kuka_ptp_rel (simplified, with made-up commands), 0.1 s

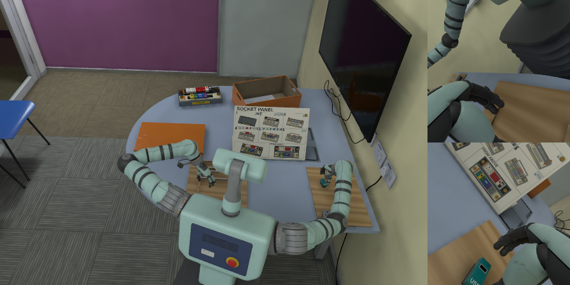R joints 59 44 -11 62 85 -85 0, 685 -331 75, 0 0 -100, 87 49 0, 56, tips 13 5 105, 20 74 106, 6 73 105. L joints 47 86 -33 126 139 -77 -33, 377 221 130, 0 0 -100, 17 99 0, 54, tips 13 -6 104, 20 -72 106, 5 -73 105. Torso joints 162. Base. Camera -633 -194 1419, 68 25 -68, 36 -93 2

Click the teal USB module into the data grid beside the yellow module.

R: GRIP(55.9)
L: GRIP(53.4)
